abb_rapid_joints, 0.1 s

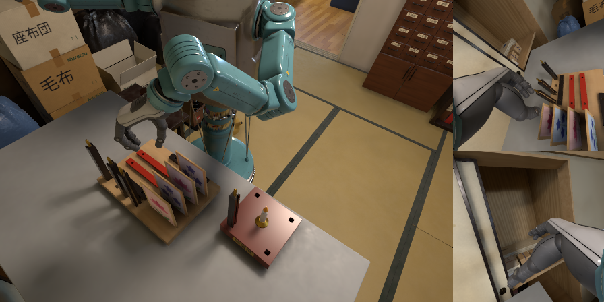R joints 96 57 -42 131 33 -104 113, 525 -292 480, 85 26 -45, 44 -83 36, 96, tips 15 -12 123, 21 106 124, 4 106 125. L joints 86 21 -35 73 72 -96 -21, 603 131 269, 2 0 -100, -49 87 0, 32, tips 15 -23 124, 23 -70 125, 7 -70 125. Torso joints 264. Base. Camera 868 434 690, -59 -26 -77, -43 90 3
T_ROB_R: MoveAbsJ [95.8,56.9,-42.0,131.5,33.2,-103.7,113.1], vmax, fine, tool0;
T_ROB_R: g_MoveTo 96.0;
T_ROB_R: Set_thumb [15.0,-12.0,123.1];
T_ROB_R: Set_index [21.2,105.6,124.2];
T_ROB_R: Set_middle [4.0,106.3,125.3];
T_ROB_L: MoveAbsJ [85.5,20.7,-35.4,73.3,71.6,-95.9,-21.3], vmax, fine, tool0;
T_ROB_L: g_MoveTo 31.8;
T_ROB_L: Set_thumb [15.5,-23.0,124.1];
T_ROB_L: Set_index [23.3,-69.7,125.0];
T_ROB_L: Set_middle [6.8,-69.9,124.8];
Set_torso [264.2];
Set_base [0.0,0.0,0.0];

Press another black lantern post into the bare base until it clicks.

T_ROB_L: MoveAbsJ [84.9,18.0,-37.6,75.7,69.7,-93.1,-26.2], vmax, fine, tool0;
T_ROB_L: g_MoveTo 31.5;
T_ROB_L: Set_thumb [15.3,-23.2,124.1];
T_ROB_L: Set_index [23.3,-69.0,125.0];
T_ROB_L: Set_middle [7.1,-70.0,124.5];
